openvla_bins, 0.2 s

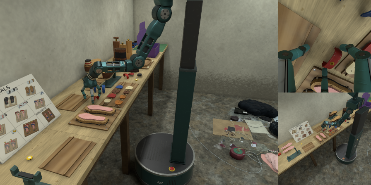R -333 38 1381, 1 90 44, 97 10 -21, 95, tips 0 -56 152, 48 28 152, -48 28 153. Base. Camera 1465, 0 -90 -44

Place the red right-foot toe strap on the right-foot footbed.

128 128 128 128 128 128 151 128 133 128 124 126 128 132 126 128 128 128 128
